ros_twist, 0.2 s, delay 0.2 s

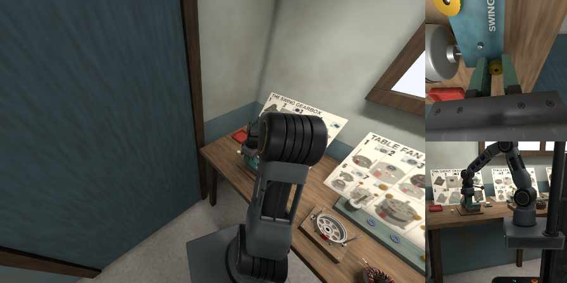R 419 -183 91, 0 0 -100, -47 88 0, 20. Base. Camera 19 141 650, 70 -22 -68, -30 -95 0

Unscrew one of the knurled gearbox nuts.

twist: {linear: {x: 0.000, y: 0.000, z: 0.000}, angular: {x: 0.01, y: 0.04, z: 2.09}}
gripper: {position: 0.000}
cmd_vel: {linear: {x: 0.000, y: 0.000}, angular: {z: 0.00}}
